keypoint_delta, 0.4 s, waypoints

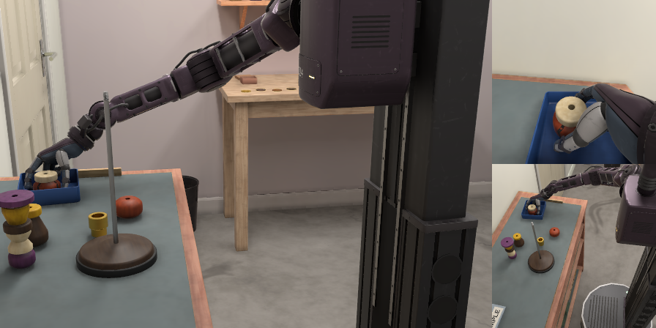R -437 457 1283, -8 82 -57, -99 0 14, 69, tips 13 -2 105, 20 80 105, 6 80 106, -8 34 55, -18 32 49. Base. Camera 1359, 0 30 95, 100 0 0

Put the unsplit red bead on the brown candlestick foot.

R509451513508500501498500500t500499500i500502500m500501500r500500500l500500500 B500500500
